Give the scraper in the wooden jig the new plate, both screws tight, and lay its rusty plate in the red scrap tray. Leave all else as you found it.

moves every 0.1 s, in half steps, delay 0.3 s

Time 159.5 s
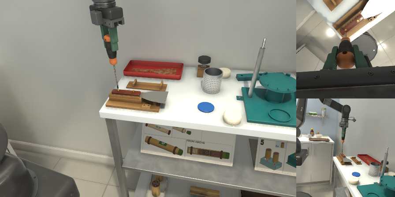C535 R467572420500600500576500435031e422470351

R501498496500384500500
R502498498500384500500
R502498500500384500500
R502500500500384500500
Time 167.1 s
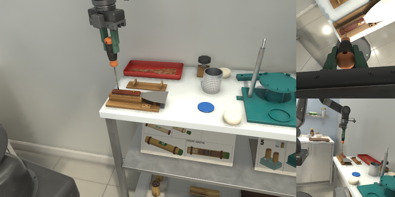C535 R467574420500600500574500432031e422470352

R500502500500614500500
R500502500500616500500
R500502500500616500500
R500502500500614500500
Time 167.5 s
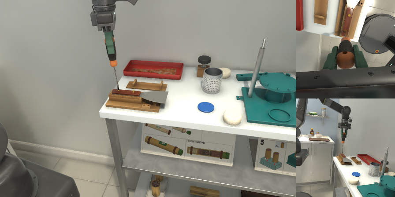C535 R467574420500600500496500400031e422470353

R500502500500614500500
R502502500500616500500
R502502498500616500500
R500502498502608500500
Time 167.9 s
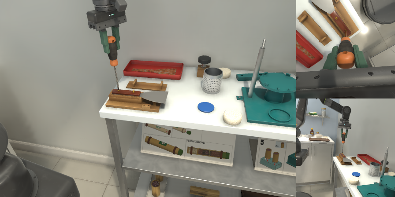C535 R467574421500600500421500438031e423471353

R500502498502568500500
R498502498500524500500
hold
hold
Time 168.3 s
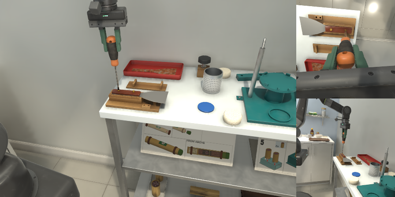C535 R468574421500600500401500513031e423471353

R498502498500488500500
R498500500500478502500
R500492500500482502500
R498484498500488500500
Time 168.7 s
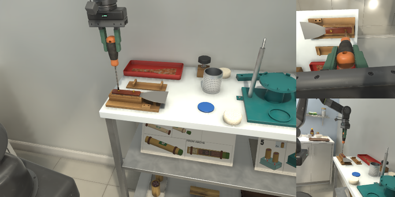C535 R468574421500600500401500517031e423471353

R498484498502466500500
R496492497500436500500
R496498497500408500500
R496500497500392500500
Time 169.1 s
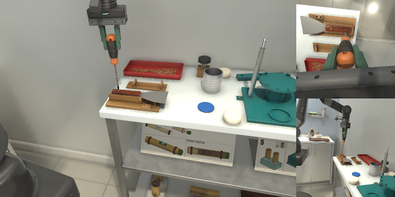C535 R468572421500600500400500503031e423471353

R496500497500386500500
R496500497500386500500
R499498496500384500500
R499498496500384500500
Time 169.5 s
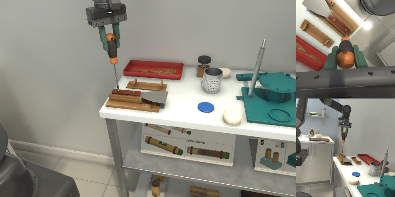C535 R467572421500600500422500437031e422470352

R499498496500384500500
R499500496500384500500
R499500496500384500500
R501498496500384500500
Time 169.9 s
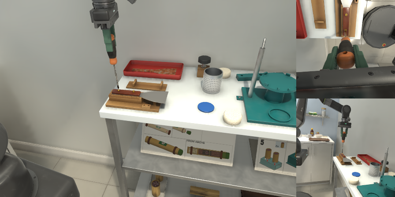C535 R467572420500600500498500400031e422470352

R501498496500384500500
R501500496500386500500
R501500496500386500500
R502498498500384500500
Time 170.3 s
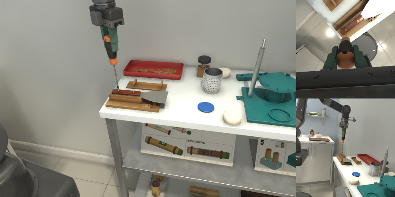C535 R467572420500600500576500435031e422470352

R502498498500384500500
R502500498500384500500
R502500498500384500500
R502498500500384498500
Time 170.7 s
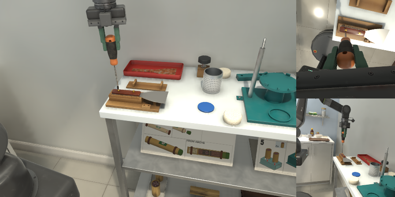C535 R468572420500600500599500516031e422470352

R500498500500384498500
R500500500500392500500
R500506500500432500500
R500512498
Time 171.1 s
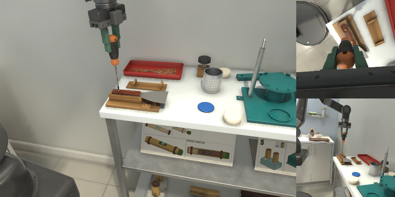C535 R468573420500600500552500586031e423470352

R498510498
R500504498502500500500
hold
hold
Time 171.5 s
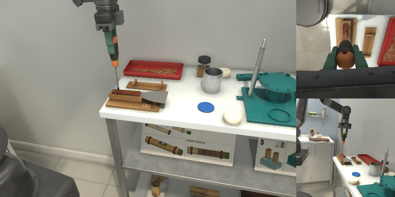C535 R468574420500600500513500599031e423471353

R498504500500548500500
R496504497500596500500
R496504497500616500500
R496504497500618500500
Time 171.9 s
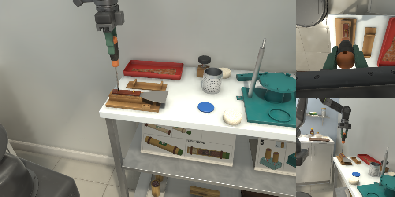C535 R468574420500600500517500599031e423471353

R496504497500618500500
R496504497500618500500
R496504499500618500500
R496504499500618500500
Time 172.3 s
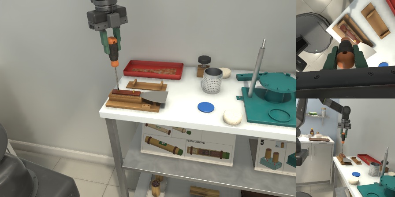C535 R468574420500600500585500553031e423470353

R496504499502618500500
R498504500502618500500
R498504502500620500500
R498504502500614502500
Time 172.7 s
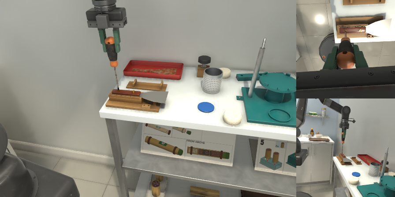C535 R467574420501600500596499470031e422470352

R498504500500588500500
R498504500502560500500
R498504500500546500500
R498504500500542500500
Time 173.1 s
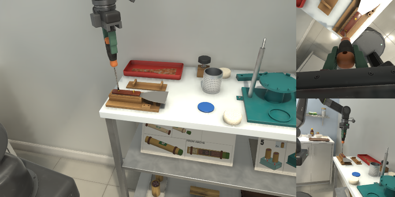C535 R467574420500600500544500410031e422470353

R498504500500542500500
R498504500500542500500
R500504500500544500500
R500498498500492500500
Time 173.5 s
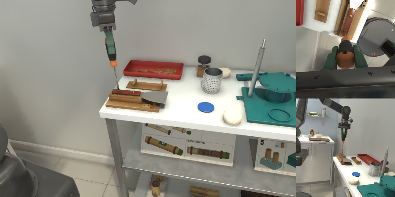C535 R467574420501600500514500401031e422470353

hold
hold
hold
hold
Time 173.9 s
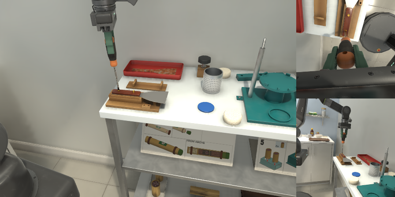C535 R467574420500600500507500400031e422471353

R498494498
R500486498
R500474498
R500470498
R498480498
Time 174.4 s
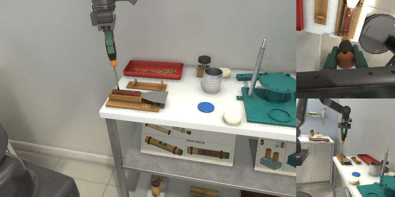C535 R467573420500600500507500400031e422470352

R498492498
hold
hold
R500500498502482500500
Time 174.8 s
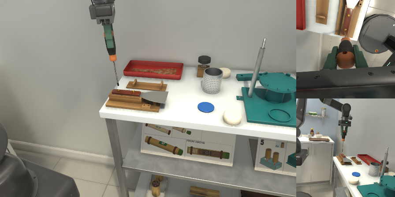C535 R467569420501600500507500400031e422470350

R505500497502462500500
R507500495500440500500
R509500494500418500500
R513502494500402500500
R514502492500394500500
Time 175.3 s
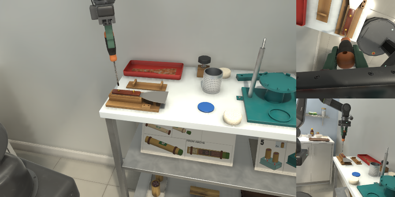C535 R468569420500600501520500402031e422470350

R513500494500388500500
R513500494500388500500
R515500497500388498500
R515500497500388498500
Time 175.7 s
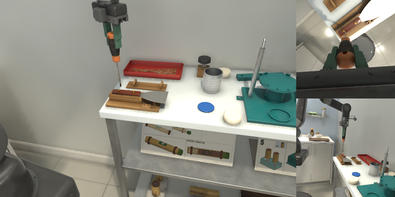C535 R470570419500600500579501438031e423470351

R513500496500388500500
R513502494500388500500
R513502494500386498500
R515500497500386498500
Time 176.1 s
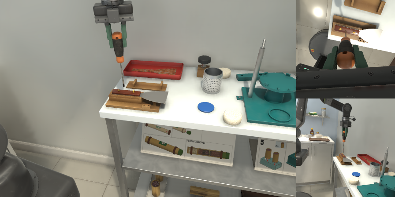C535 R474570418500600500596500528031e425471352

R515500497500388500500
R513502496500388500500
R513500496500388500500
R513500496500390500500
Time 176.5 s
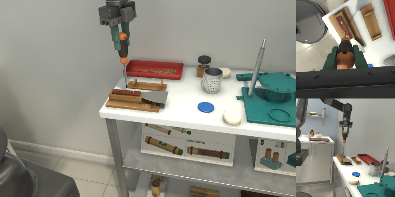C535 R477571418500600500551500586031e426471352

R513500496500398500500
R511500496500410500500
R507500497500432500500
R505500497502456500500
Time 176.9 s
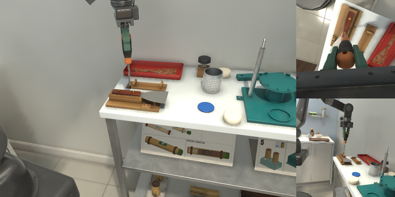C535 R480571418500600500471500596031e427472354

R500498498502478500500
R498498498
hold
hold
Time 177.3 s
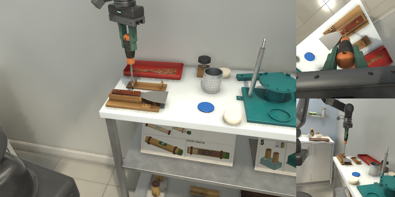C535 R482572417499600500425500567031e429472354

R501504496
R501508496
R500508498500498498500
R498506498500506498500
R499504496500546500500
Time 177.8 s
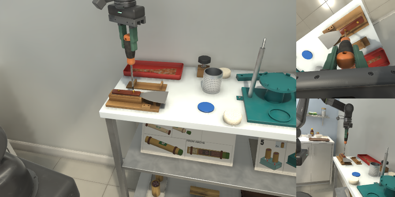C535 R482572417499600500425500566031e429472354

R501502496500588500500
R501502496500608500500
R499502496498612500500
R499502496500612500500
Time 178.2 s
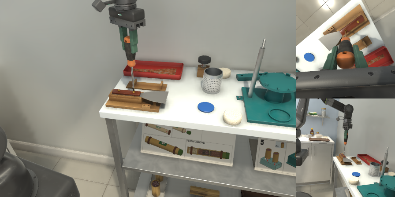C535 R483573417500600500434500576031e429472354

R497502495500612500500
R497502495500614500500
R497502495500614500500
R496502497500612502500
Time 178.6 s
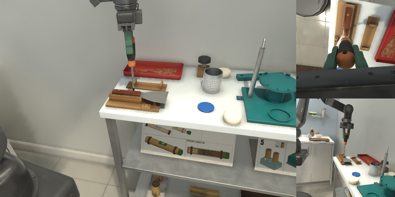C535 R483573416500600500510500599031e429472354

R496502497500612502500
R496502497500612500500
R496502497500612500500
R496502499500612500500
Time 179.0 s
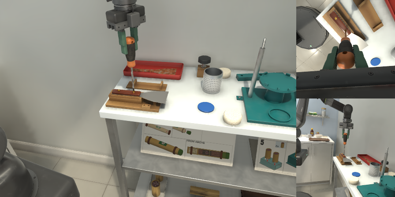C535 R482573416500600501581500559031e428472354

R496502499500614500500
R496500499500614500500
R496496499500612500500
R498496502500612500500
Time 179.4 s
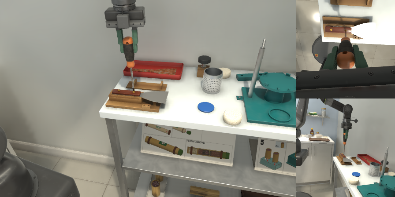C535 R482573416500600500595500469031e428472353

R498496502500610500500
R498500502500610500500
R498502500502612500500
R500502500502612500500
